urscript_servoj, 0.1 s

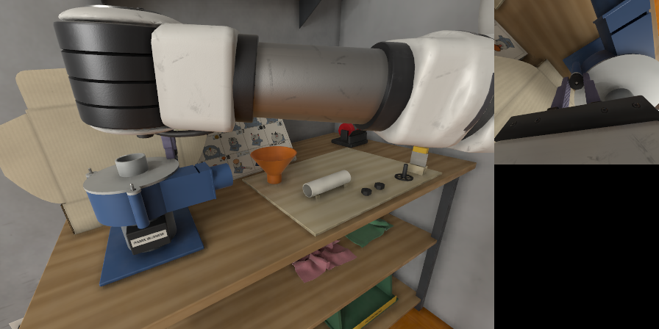R joints -67 97 83 81 -96 -98 95, 764 256 200, -1 0 -100, -94 35 1, 25. Torso joints 641. Base. Camera 186 326 362, 84 -40 -36, -46 -88 -9
servoj([-1.1667, 1.6983, 1.4544, 1.4149, -1.6804, -1.7121, 1.6647])
rq_move(197)
set_torso([0.641])
set_base([0.000, 0.000, 0.0000])

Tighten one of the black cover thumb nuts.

servoj([-1.1669, 1.6974, 1.4533, 1.4153, -1.6792, -1.7128, 1.6836])
rq_move(255)
set_base([0.000, 0.000, -0.0002])
